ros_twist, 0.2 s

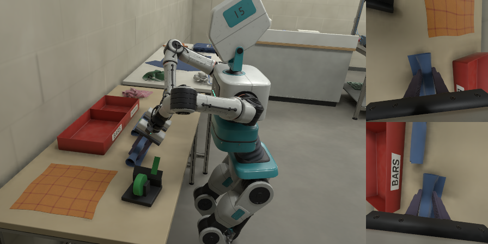R 476 -41 31, 50 -11 -86, -84 18 -51, 31. L 504 96 31, 50 -10 -86, 84 -18 51, 31. Base. Camera 386 1333 770, -7 -91 -42, -100 5 5

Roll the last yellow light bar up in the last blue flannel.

right_twist: {linear: {x: 0.008, y: -0.002, z: -0.001}, angular: {x: -0.09, y: -0.56, z: 0.01}}
right_gripper: {position: 0.028}
left_twist: {linear: {x: 0.006, y: -0.003, z: 0.000}, angular: {x: -0.13, y: -0.56, z: 0.00}}
left_gripper: {position: 0.028}
cmd_vel: {linear: {x: 0.000, y: 0.000}, angular: {z: 0.00}}
